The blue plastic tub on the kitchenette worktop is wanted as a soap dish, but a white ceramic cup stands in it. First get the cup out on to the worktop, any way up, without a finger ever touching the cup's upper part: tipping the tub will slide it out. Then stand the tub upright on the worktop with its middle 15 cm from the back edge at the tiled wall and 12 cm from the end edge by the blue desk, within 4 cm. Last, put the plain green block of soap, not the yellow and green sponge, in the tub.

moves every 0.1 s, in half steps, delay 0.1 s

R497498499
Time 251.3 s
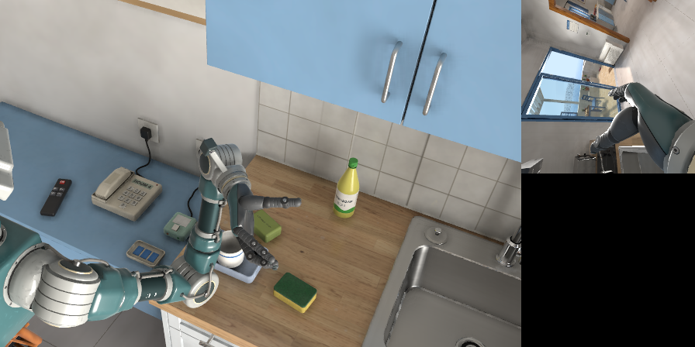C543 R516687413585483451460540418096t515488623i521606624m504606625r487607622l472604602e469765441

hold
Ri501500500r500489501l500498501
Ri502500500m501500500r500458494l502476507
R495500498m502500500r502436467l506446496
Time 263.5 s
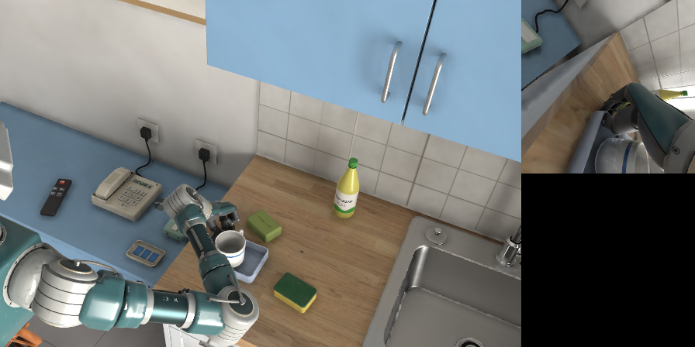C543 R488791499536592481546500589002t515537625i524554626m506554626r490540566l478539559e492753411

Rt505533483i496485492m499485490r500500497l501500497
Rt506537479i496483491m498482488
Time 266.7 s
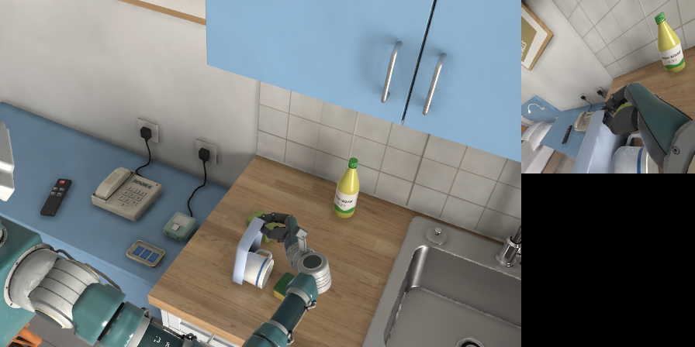C543 R510760482415527545546500589000t514540623i523552624m507553625r490543556l478542550e492749372

R456498520e497506499
R454498519
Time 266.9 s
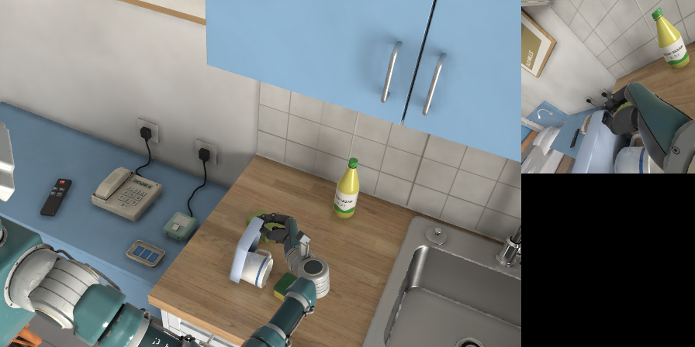C543 R508761483413520546546500589000t514540623i523552625m507553625r490543556l478542550e491752373

R464498514t507535479m498480487
R480498508t506529485i497486493m498484490
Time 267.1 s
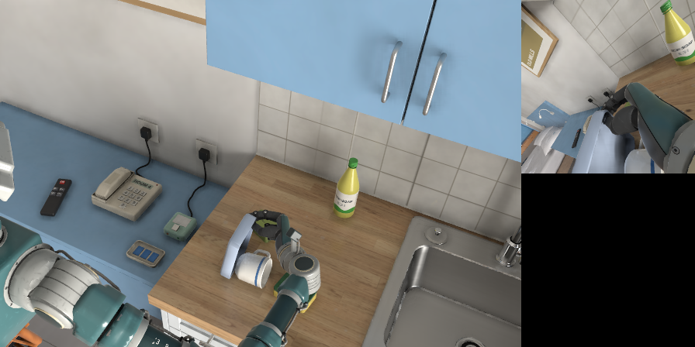C543 R503760486413520545546500589000t514540623i523552625m507553625r490543556l478542550e491752372

Rt506527487i498487494m498484491
hold
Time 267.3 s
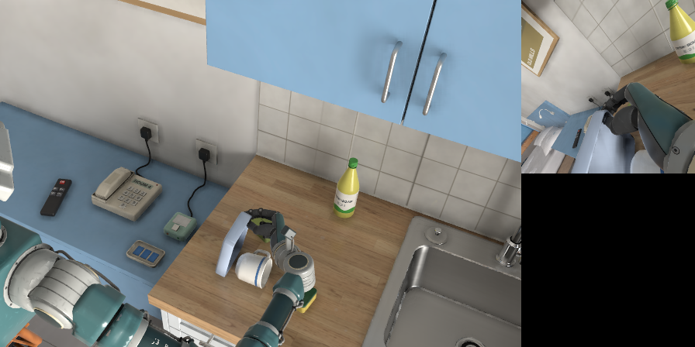C543 R501760487413520546546500589000t514540623i523553625m506553625r490543556l478542550e490752372

hold
Rt504528486i496489494
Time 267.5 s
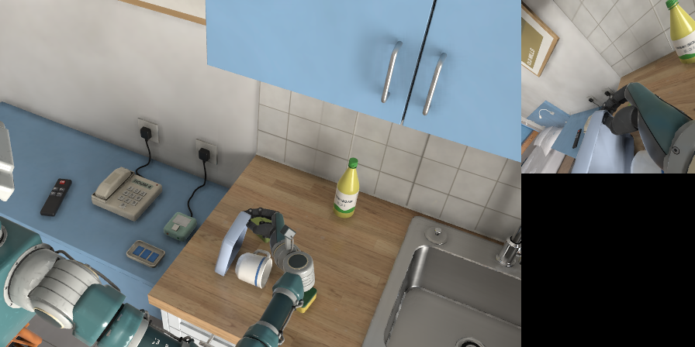C543 R501760487413520546546500589000t515540623i525552624m508553625r490543556l478542550e490752372

R496498500
R487490505496498493500
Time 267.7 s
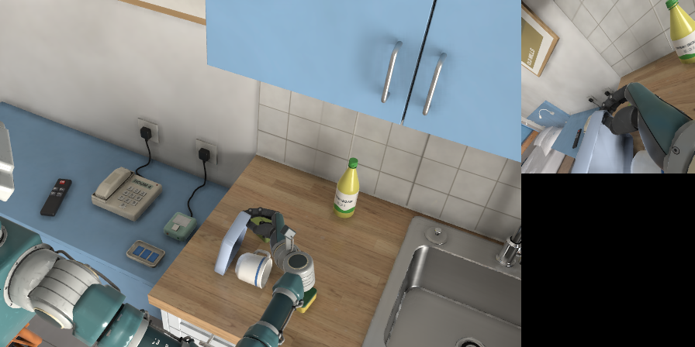C543 R501760487413520546546500589000t516540623i526552624m508553625r490543556l478542550e490752372

R477480512493498483500
R467464528491498473500t505530485i496487495m496483490
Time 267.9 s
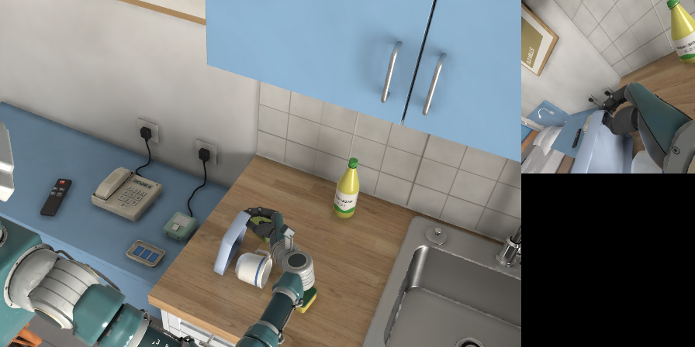C543 R500760487413522545546500589000t515540623i525552624m508553625r490543556l478542550e491751372

R459450542488496468500t504528486i496488495
R455440557486496464500t505531483i495486494m496482488
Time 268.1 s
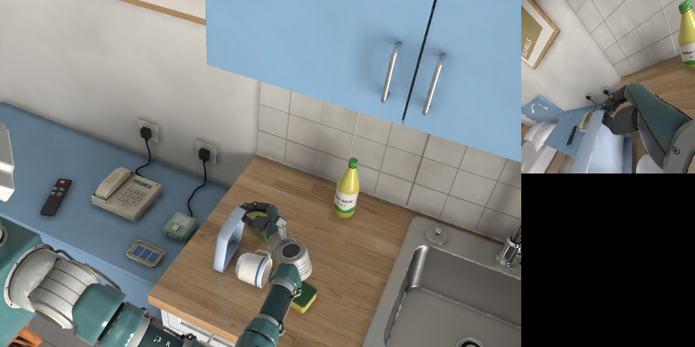C543 R497757490416531543545499589000t515540623i525553624m508553625r490543556l478542550e493747373

R457440565488496464500t506535480i495484492m497480487
R462450574488496464500t507538476i496481490m497478485
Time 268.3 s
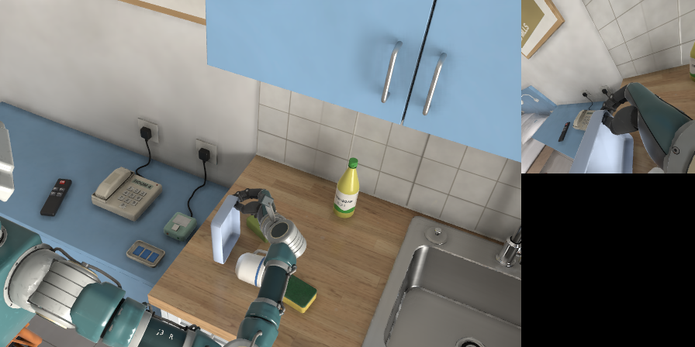C543 R493752496420544540543498590000t515540623i523553625m508553625r490543556l478542550e496742377

R463462580486498464500m498480487
R470478585486498464500t507538477i498480490
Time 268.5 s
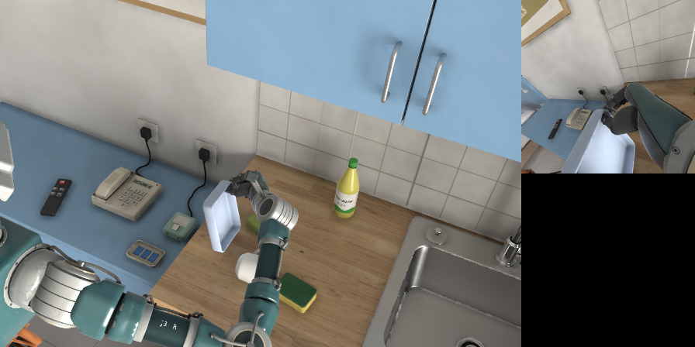C543 R489747504426556536541496591000t515540623i521553625m506552624r490543556l478542550e499740385

R477494586488496464500
R488506585487496462500
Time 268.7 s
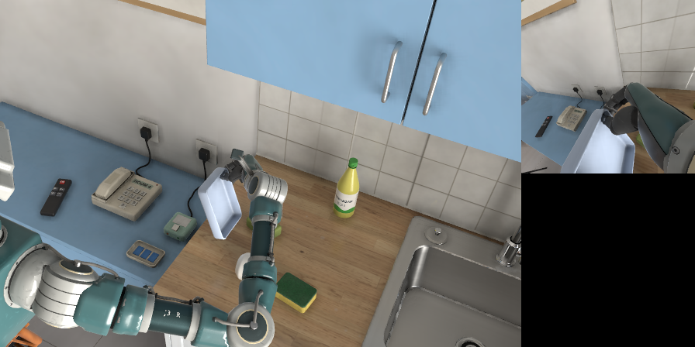C543 R487745513433567532540496591000t515540623i522553625m505552624r490543556l478542550e499739397

R496512583487498462500
R507516578488498464500
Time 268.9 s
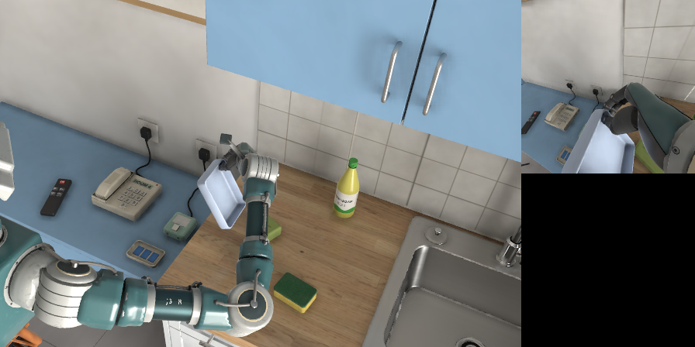C543 R486746522443577527538495592000t515540623i523553625m505552624r490543556l478542550e499739408

R516520575488496464500
R527522569488496464500
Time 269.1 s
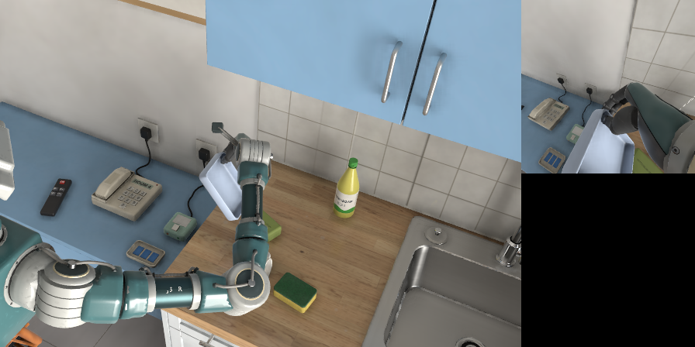C543 R487749531453585523536495593000t516540623i523553625m505552624r490543556l478542550e497737419

R533526564488496464500
R540530556487496462500
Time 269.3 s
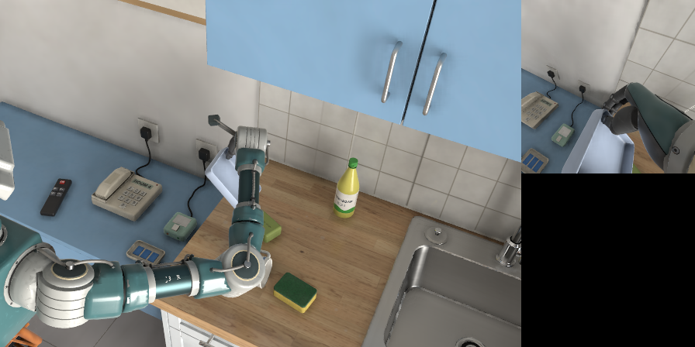C543 R491751538464592518534495594000t516540623i523553625m505552624r490543556l478542550e494734428

R544534549487498462500
R544538542488498464500t505538477m499481488
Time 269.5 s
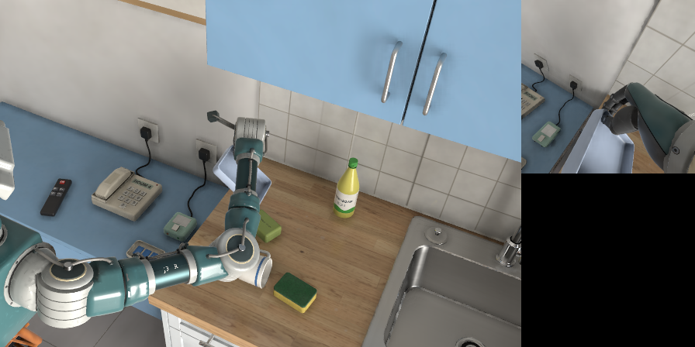C543 R496755545477596513532495595000t516540623i523553625m505552624r490543556l478542550e491732436

R544542538488496464500
R539550532488496464500
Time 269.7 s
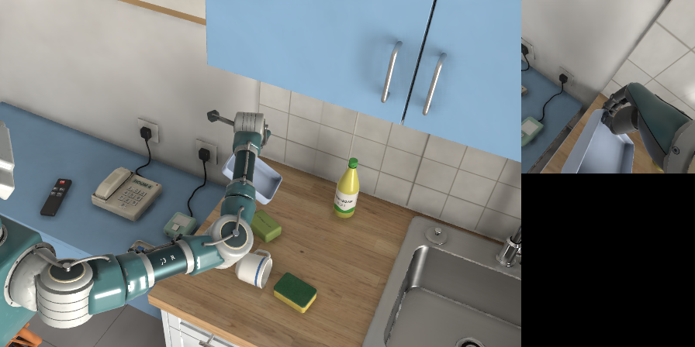C543 R501759549489599508531496595000t516540623i523553625m506552624r490543556l478542550e487730443

R529560526488496464500
R519572519488496464500
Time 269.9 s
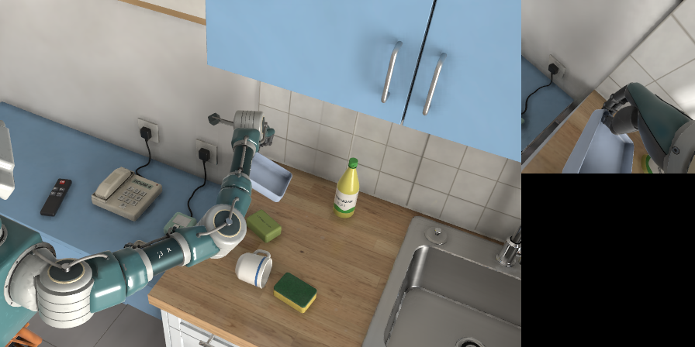C543 R507764553502600502529497596000t515540623i523553625m506552624r490543556l478542550e484728448

R507578514489496465500e468514530
R497574506491496469500
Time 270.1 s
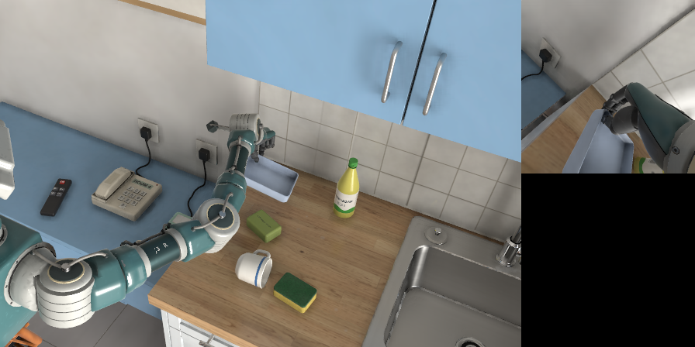C543 R510771555515599498527498596000t515540623i523553625m506552624r490543556l478542550e480729452

R491562500493496474500
R487556498493498479500t504535480i496482491m499482489
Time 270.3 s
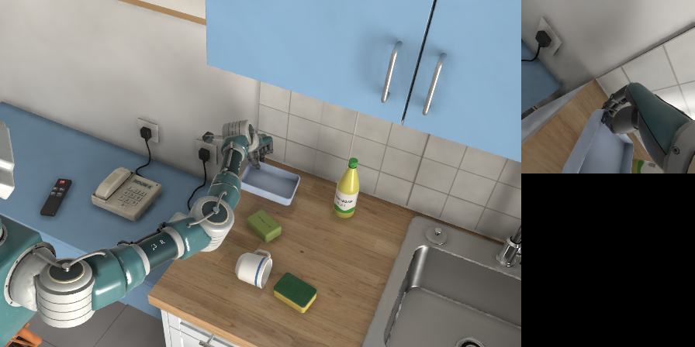C543 R510779556527596494525499597000t515540623i523553625m506552624r490543556l478542550e478731454

R490552498493498483500t502528485i497486493m499485491
R493536499t502527487i497487494m499486492
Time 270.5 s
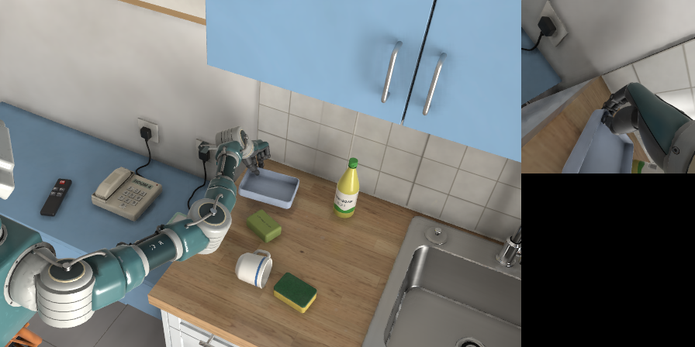C543 R510785556535594492524499597000t515540623i523553625m506552624r490543556l478542550e476733455

R494522497498500496500t501521491i498490496m500489494
R498508496t500507498i500496499m500496498
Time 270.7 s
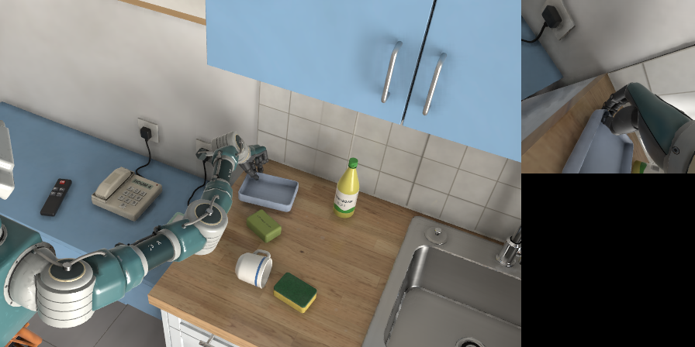C543 R509790557538592491524500597000t515540623i523553625m506552624r490543556l478542550e474735456

R496504497t500500499i501500500m499500500
Rt500499500i500501500m498501500
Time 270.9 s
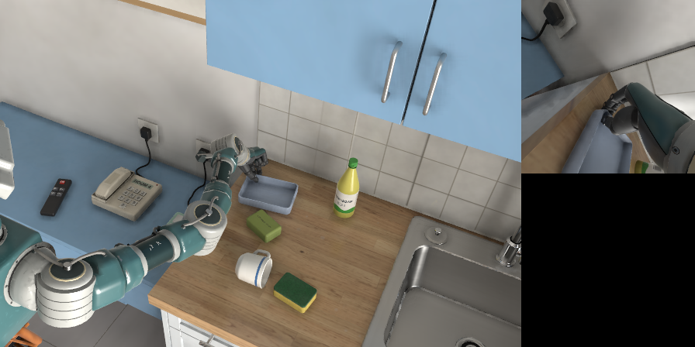C543 R509791556539592490524500597000t515539624i524553625m507552625r490543556l478542550e474736456

Ri500502500m499502500
Rt500499500i500503500m500503500
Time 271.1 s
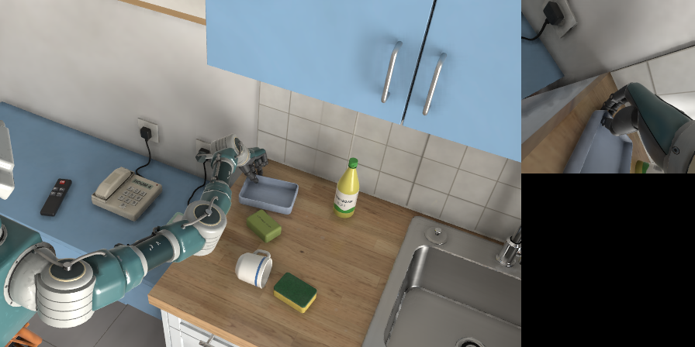C543 R509791556539592490524500597002t515537624i524554625m506553625r490543556l478542550e474736456

Rt500496500i500506500m500506500r500499501l500499501
Rt500488500i500511500m500512500r500499502l501497503
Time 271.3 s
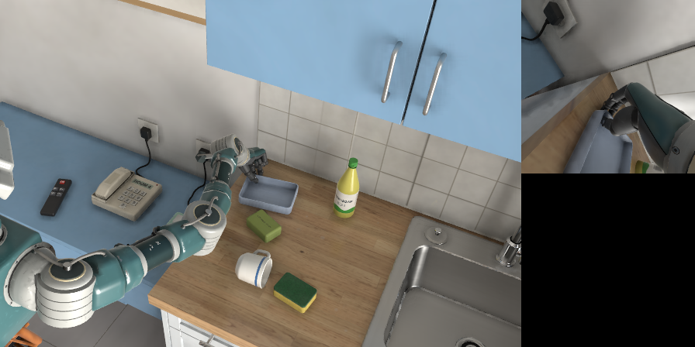C543 R509791556539592490524500597004t515537624i524556625m505555625r490543556l478542550e474736456

Rt500482500i500516500m500516500r500498506l500498504
Rt500477499i500518500m501518500r500499504l501498506
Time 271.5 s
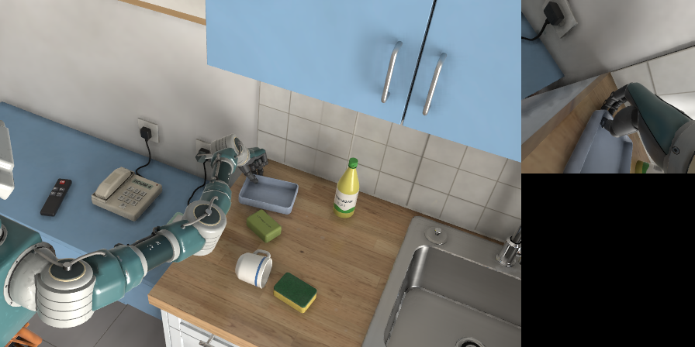C543 R509791556539592490524500597012t515533624i524560625m506560625r490542556l478541551e474736456

Rt501474499i500519500m501519500r500498507
R498498496t500481500i500519500m501519500r500499505l501500503
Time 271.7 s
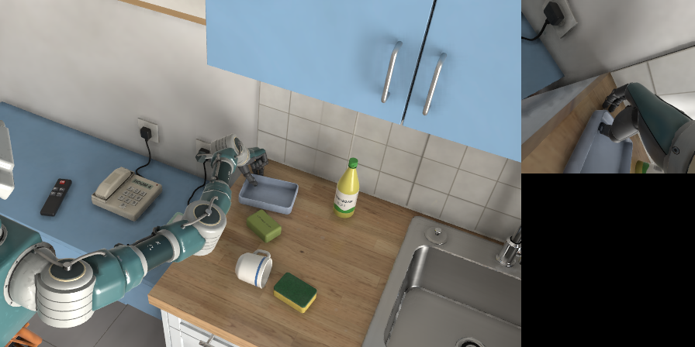C543 R509791556539592490524500597036t515520624i524571625m506571625r490541560l478540555e474736456

R497496495t500486501i500517500m500517500r500499504l500500502
Rr500500502l500500502
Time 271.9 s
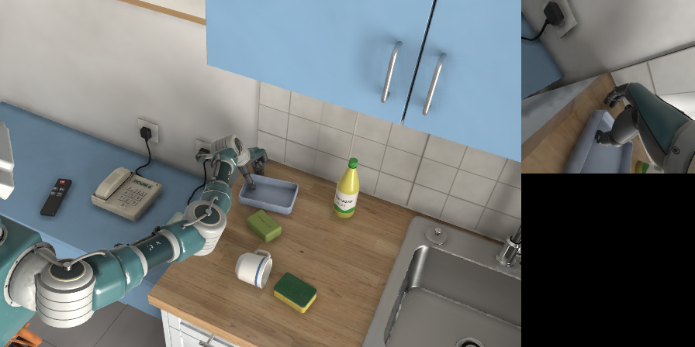C543 R509791556539592490524500597063t516505623i524583625m506583625r490540564l479539557e474736456

hold
Rm500502500
